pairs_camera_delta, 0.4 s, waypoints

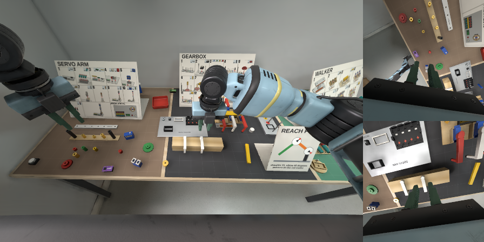R 94 26 497, 1 65 76, 100 -1 -1, 24. L -328 4 367, 1 65 76, 60 -61 52, 24. Base. Head 0 49. Camera 1306, 0 -66 -76

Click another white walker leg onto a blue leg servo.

R: position x=-5 y=+37 z=+35 rotation rx=-0.1 ry=-0.2 rz=+0.5 | L: position x=+0 y=+0 z=+0 | base forward=+0 left=+0 turn_left=+0.0
